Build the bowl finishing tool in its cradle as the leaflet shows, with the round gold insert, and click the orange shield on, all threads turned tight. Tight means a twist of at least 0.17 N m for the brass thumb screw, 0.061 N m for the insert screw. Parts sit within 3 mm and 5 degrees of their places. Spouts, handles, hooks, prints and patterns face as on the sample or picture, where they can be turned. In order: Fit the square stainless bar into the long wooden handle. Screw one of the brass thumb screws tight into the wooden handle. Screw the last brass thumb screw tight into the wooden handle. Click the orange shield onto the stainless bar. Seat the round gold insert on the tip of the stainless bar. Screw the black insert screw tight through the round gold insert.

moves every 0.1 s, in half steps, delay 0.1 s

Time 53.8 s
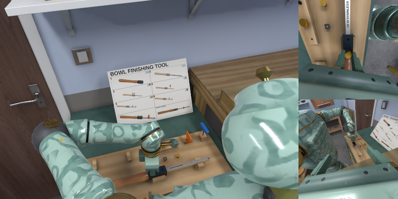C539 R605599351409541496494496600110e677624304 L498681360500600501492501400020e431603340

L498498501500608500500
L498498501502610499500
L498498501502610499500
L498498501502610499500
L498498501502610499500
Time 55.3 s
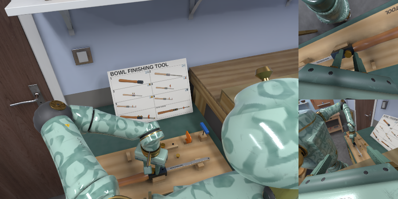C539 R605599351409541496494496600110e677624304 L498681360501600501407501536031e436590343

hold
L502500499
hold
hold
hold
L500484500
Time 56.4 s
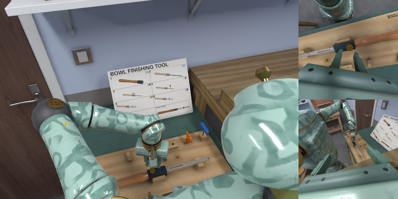C539 R605599351409541496494496600110e677624304 L499675364501600501401500513035e437587343

L523504570498398501500
L523508570500396500500
L523512570500396500500
L525516570500396500500
L525522570500398500500
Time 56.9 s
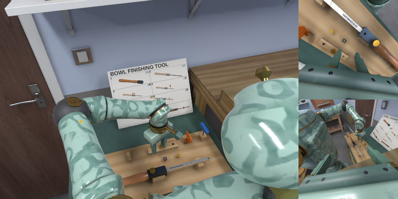C539 R605599351409541496494496600110e677624304 L505676383500600500429500429040e447593350

L523526564503406501500
L514528544503434501500
L508528523502466499500
L503518508502488499500
hold
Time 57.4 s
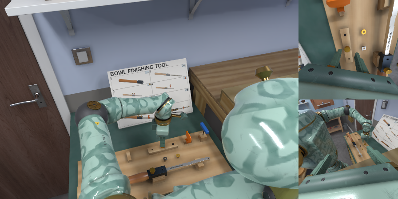C539 R605599351409541496494496600110e677624304 L510682396500600500490500401040e456601355

L498500501
hold
hold
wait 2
L499510498500500500496
L497520499500502500494
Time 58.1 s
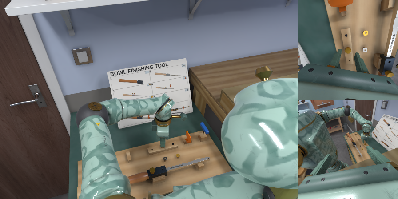C539 R605599351409541496494496600110e677624304 L510683397500600501491501400040e456602355

L498526501
L498526501
L500524500
L500518500
L500510500
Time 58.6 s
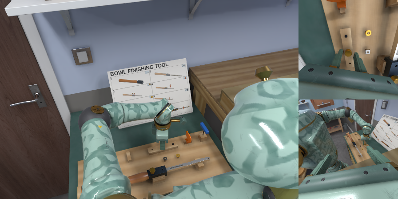C539 R605599351409541496494496600110e677624304 L510689397500600500490500401034e457606355

hold
hold
L499498498502500499466
hold
hold
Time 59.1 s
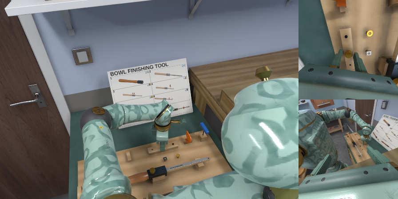C539 R605599351409541496494496600110e677624304 L510691397500600501490501401025e457607355

hold
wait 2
L500486500
L499470498500498500500
L500454494500492500500
L500448487498480501500
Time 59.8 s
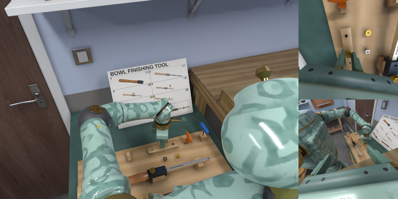C539 R605599351409541496494496600110e677624304 L510687397500600501491501400020e457605355

L499446473498448501500
L497450456500418500500
L496458448500404500500
L496464446498402501500
L497470446498400501500
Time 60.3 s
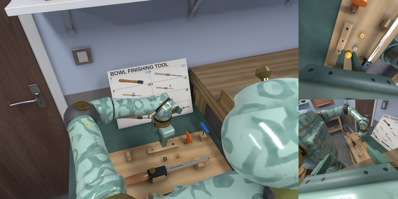C539 R605599351409541496494496600110e677624304 L509675387500600502549501413020e450598352

L497474446498400501500
L497482446500400500500
L496488446500400500500
L496494446498400501500
L496498448498400501500
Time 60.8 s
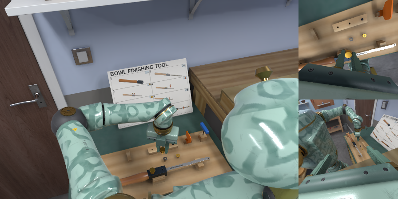C539 R605599351409541496494496600110e677624304 L508669372500600501600500493020e441601347

L496504448500402500500
L498508452500410500500
L499516467500436500500
L500522483500466500500
L500516494500486500500
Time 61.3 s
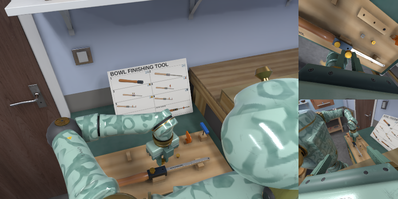C539 R605599351409541496494496600110e677624304 L508672362500600501584500553020e438606345

hold
L499500498500500500500
hold
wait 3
L500506500
L502514499
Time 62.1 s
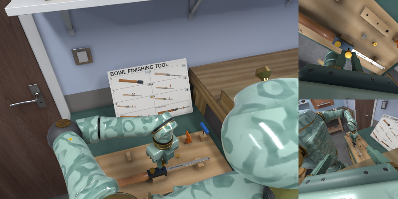C539 R605599351409541496494496600110e677624304 L508673362500600501583500556020e438608344

L502518499
L502516499
L501512497
L501510497
L499510498
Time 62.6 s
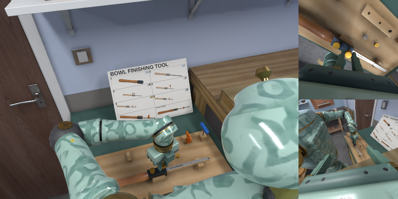C539 R605599351409541496494496600110e677624304 L508678362500600501583500556020e439611345

L500510500
L500510500
L500508500
hold
hold
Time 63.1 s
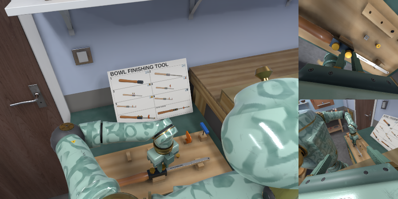C539 R605599351409541496494496600110e677624304 L508680362500600501583500556020e439612344

L499502498
hold
L499502498500522500500
L499502498498564501500
L499502498498598501500
L497502499500610500500
L497502499500610500500
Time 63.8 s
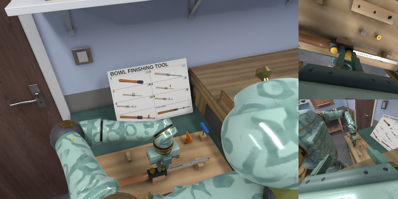C539 R605599351409541496494496600110e677624304 L508680362500600501598500521020e439609345

L497500499498610501500
L498500501498610501500
L498500501500610500500
L500500500500610500500
L500500500501610502500
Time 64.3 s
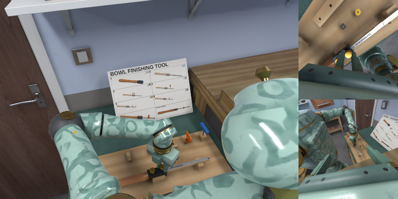C539 R605599351409541496494496600110e677624304 L508680362500600501572500430020e440602347

L500500500500610500500
L500500500500610500500
L500500500501610502500
L500500500500610500500e515466507
L500500500500610500500
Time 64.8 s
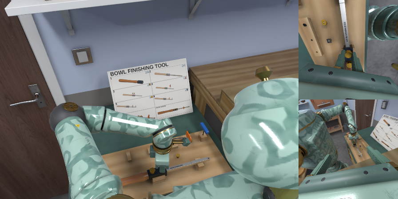C539 R605599351409541496494496600110e677624304 L508680362500600501472501404020e444593349

L500500500501610502500
L500500500501610502500
L500500500500610500500
L500500500500610500500
L500500500500608500500
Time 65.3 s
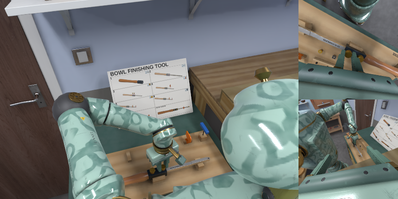C539 R605599351409541496494496600110e677624304 L508680362500600501408500462020e447588350

L500500500502610499500
L500500500502610499500
L500500500502586499500
L500500500502544499500
hold
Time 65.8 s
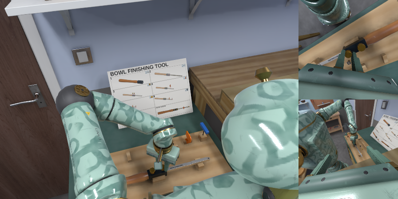C539 R605599351409541496494496600110e677624304 L508680362500600500414500551020e450582350

hold
L500500500500500500510
L500500500500500500509
hold
hold
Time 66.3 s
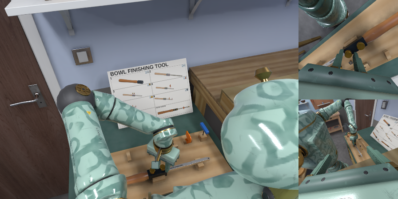C539 R605599351409541496494496600110e677624304 L508680362500600500417499556029e451582351

L500498500502492499500
L500498500500452500500
L499500498500410500500
L499500498500388500500
L499500498500384500500
